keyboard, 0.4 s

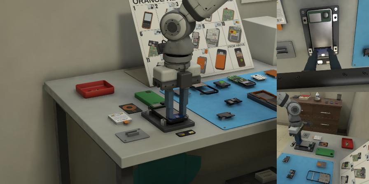R 92 448 1075, 0 100 0, 89 0 46, 28. Camera 490, 0 34 94, 100 1 0

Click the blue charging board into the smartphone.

> f8
